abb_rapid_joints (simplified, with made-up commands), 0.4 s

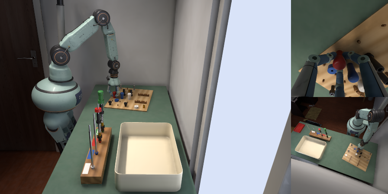R joints -24 41 127 -13 8 24, 335 155 36, 0 0 -100, 98 22 0, 16, tips 0 -16 145, 14 9 146, -12 8 146. Torso joints 319. Base. Camera 528 -1519 776, 3 91 -41, 100 -2 3
MoveAbsJ [-23.9,41.2,127.5,-12.6,7.5,23.5], v10, fine, tool0;
g_MoveTo 15.7;
Set_thumb [0.0,-16.3,145.4];
Set_index [13.6,8.7,145.6];
Set_middle [-12.5,8.4,145.9];
Set_torso [319.2];
Set_base [0.0,0.0,0.0];

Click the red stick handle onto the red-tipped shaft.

MoveAbsJ [-23.8,35.5,129.1,-8.1,11.5,18.9], v100, fine, tool0;
g_MoveTo 17.9;
Set_thumb [0.0,9.8,129.1];
Set_index [-17.7,-10.4,120.0];
Set_middle [18.7,-10.9,119.4];
